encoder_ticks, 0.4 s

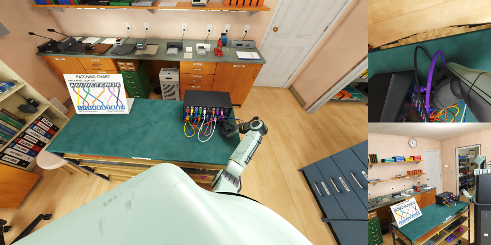R joints -19 27 80 47 -100 118, 571 392 916, -15 98 -14, -15 -16 -98, 0, tips 18 45 149, 21 70 151, 8 54 76, -13 52 67. Torso joints 633. Base. Head 59 52. Camera 68 63 1606, 32 53 -79, 86 -51 0
1827,2359,2960,2581,905,3388,0,18,45,149,21,70,151,8,54,76,-13,52,67,633,0,0,2048,2719,2639

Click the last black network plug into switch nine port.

1821,2365,2949,2580,919,3381,0,21,67,141,25,48,142,8,54,76,-13,52,67,633,0,0,2048,2719,2639
